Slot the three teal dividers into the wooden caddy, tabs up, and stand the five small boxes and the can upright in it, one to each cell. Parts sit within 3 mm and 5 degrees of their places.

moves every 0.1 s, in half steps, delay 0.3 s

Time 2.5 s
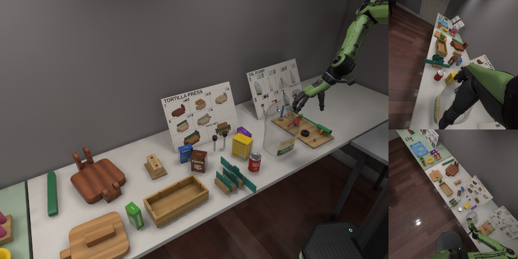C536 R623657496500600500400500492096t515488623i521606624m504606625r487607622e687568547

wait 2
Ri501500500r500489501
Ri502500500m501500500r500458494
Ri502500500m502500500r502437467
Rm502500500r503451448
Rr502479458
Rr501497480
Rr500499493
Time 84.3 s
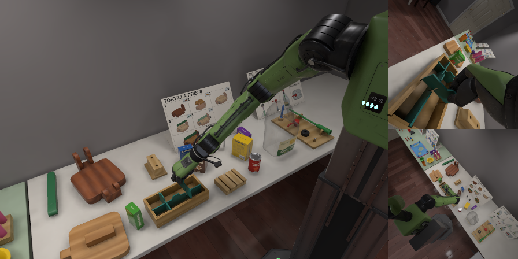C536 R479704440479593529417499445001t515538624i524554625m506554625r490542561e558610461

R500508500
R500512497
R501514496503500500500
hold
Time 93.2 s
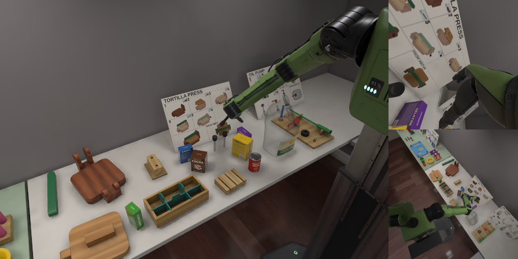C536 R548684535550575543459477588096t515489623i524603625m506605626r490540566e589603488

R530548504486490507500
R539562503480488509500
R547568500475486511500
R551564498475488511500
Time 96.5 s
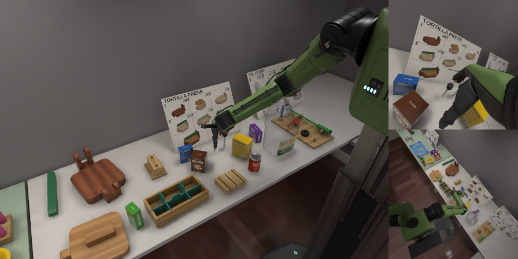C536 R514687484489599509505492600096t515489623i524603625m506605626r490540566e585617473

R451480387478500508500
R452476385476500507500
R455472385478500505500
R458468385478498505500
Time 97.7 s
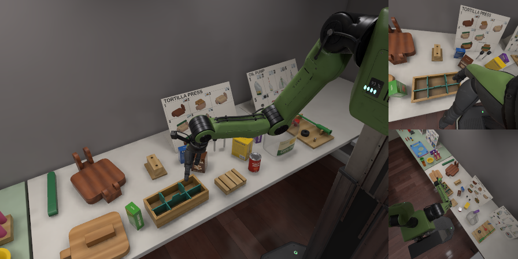C536 R486668413479590462501540592096t515489623i524603625m506605626r490540566e563629432

R493480461493496499500
R497490479
R501498493499498502500
R501500498
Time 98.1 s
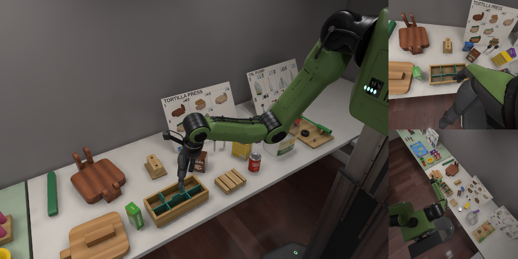C536 R483660398481586452497548588096t515489623i524603625m506605626r490540566e559628424

R500500500500500500500
hold
hold
hold
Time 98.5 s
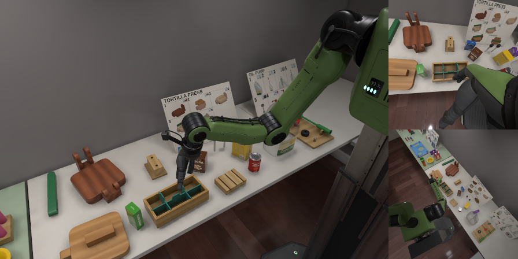C536 R482659396481585451495549587096t515489623i524603625m506605626r490540566e559628423

B502500495
B506500487
B510500476
R499502502 B514500467
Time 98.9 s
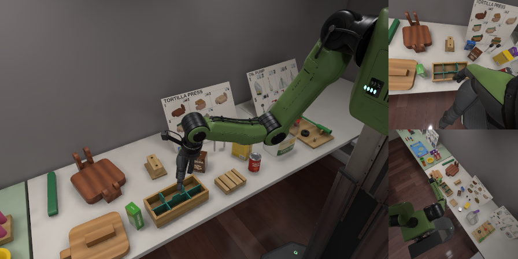C536 R482659396481585451496549587096t515489623i524603625m506605626r490540566e559628423

B518499458
B522499450
B525499443
B528499436
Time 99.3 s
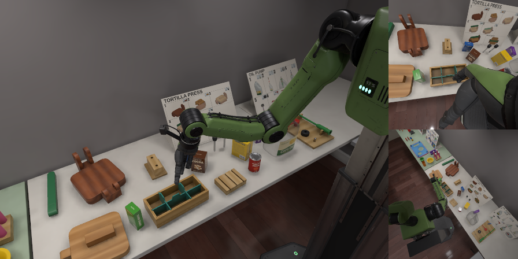C536 R479659406477585453503549587096t515489623i524603625m506605626r490540566e557628428

B530498429
R499500502 B532498423
R500500503 B534498420
B535497418
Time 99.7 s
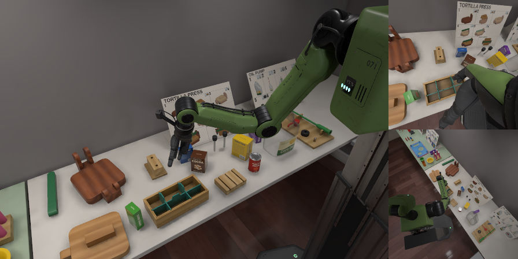C536 R475659429469585458518549586096t515489623i524603625m506605626r490540566e555628437

B536497415
B536497416
R502500501 B536497417
B534497419
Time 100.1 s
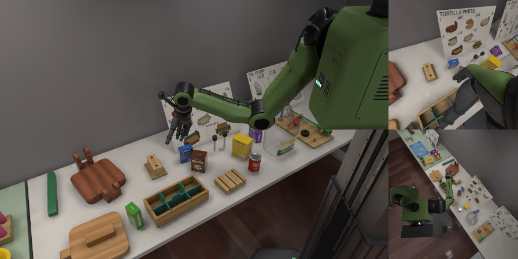C536 R475659460460585466538549579096t515489623i524603625m506605626r490540566e555628449

B532497423
B531498427
B529498433
R500500500 B526498440
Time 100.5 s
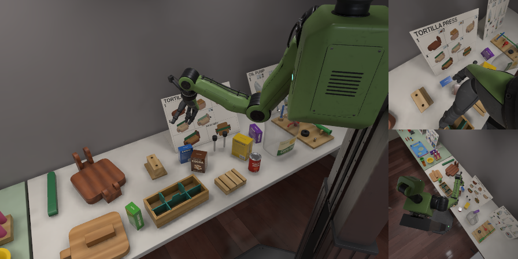C536 R482659491453585477555549568096t515489623i524603625m506605626r490540566e558628461

B522498446
B519499456
R501498498 B515499464
B511499473
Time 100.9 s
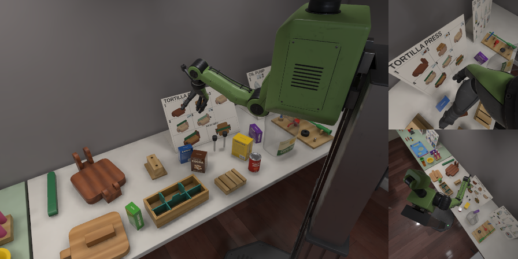C536 R493659514450585486567549556096t515489623i524603625m506605626r490540566e561628469

B507499481
hold
R498498499
hold
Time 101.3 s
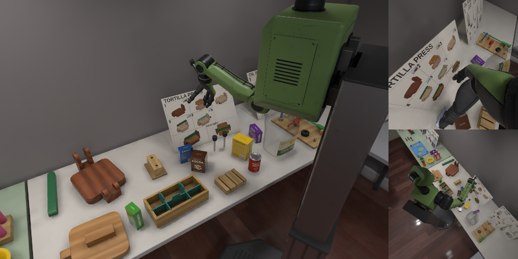C536 R500659524449585491572549549096t515489623i524603625m506605626r490540566e563628473

hold
hold
hold
R500504500 B500500500
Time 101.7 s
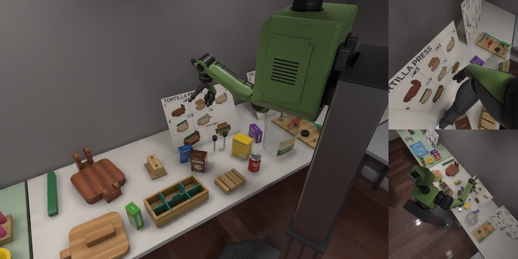C536 R501659524448585491572549549096t515489623i524603625m506605626r490540566e563628473

R500516500e500516500
R500532500e500534500
R500548500e500546500
R500554500e501546498
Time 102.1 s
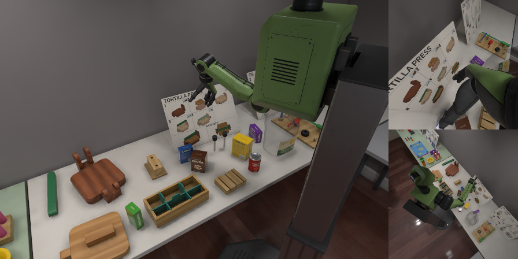C536 R501660525448585491572549549096t515489623i524603625m506605626r490540566e563629473

R500552500e501544498
R498544499e500542500
R498540499e500542500
R498538499e500542500
